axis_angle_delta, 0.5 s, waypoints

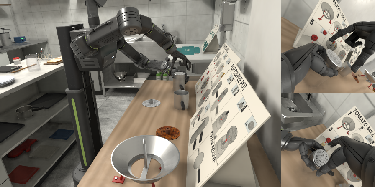R 544 6 135, 0 0 -100, 97 26 0, 81, tips 12 -11 103, 20 88 105, 5 90 105, -9 34 56, -18 33 50. L 543 3 82, -1 -100 -9, -100 1 7, 58, tips 15 -5 105, 17 -73 105, 3 -77 105, -10 -78 102, -23 -77 91. Base. Camera 612 -1159 461, -24 90 -38, 97 23 -6

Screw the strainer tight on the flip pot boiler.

right position: -0.4 2.4 -0.2; rotation: -0.20 -0.54 -0.82 0.5; thumb: 0.0 0.0 0.0; index: 0.0 0.2 0.0; middle: 0.0 0.0 0.0; ring: 0.0 0.0 0.0; little: 0.0 0.0 0.0
left position: -0.3 2.5 -0.1; rotation: 0.01 0.02 -1.00 8.6; gripper: 4.3; thumb: -0.2 -3.6 -0.8; index: 0.0 2.1 -0.3; middle: 0.0 1.2 -0.1; ring: 0.1 0.6 0.0; little: 0.1 0.2 0.1
base: 0.0 0.0 0.0
